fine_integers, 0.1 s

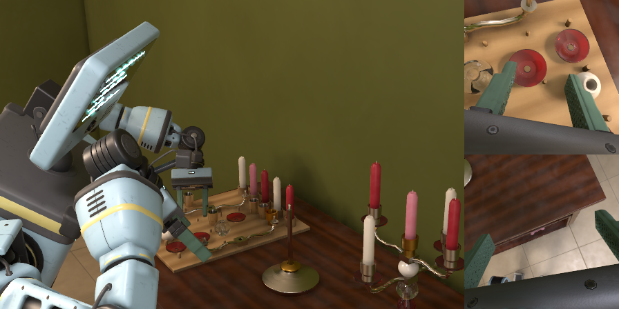R 401 -179 354, 54 20 -82, 34 -94 0, 110. L 351 476 81, 1 -66 -75, -100 -1 0, 54. Base. Camera 493 -1256 928, -2 93 -37, 100 0 -4
40080,-17923,35446,-28539,-5044,-9005,11000,35138,47644,8112,18106,-17910,6873,5369,0,0,0

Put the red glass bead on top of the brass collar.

40076,-17920,35449,-28545,-5042,-9006,11000,31158,51154,8177,17609,-18249,6671,5369,-10,-7,4
